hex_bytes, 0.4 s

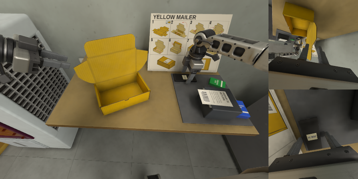R 288 419 451, 0 100 -1, -3 -1 -100, 78. L -243 230 319, 64 61 47, -51 -13 85, 30. Base. Head -6 50. Camera 449, 0 77 64, 100 0 0

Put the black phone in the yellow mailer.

8038038708008008004AE800800800800800800BA8800800800800800
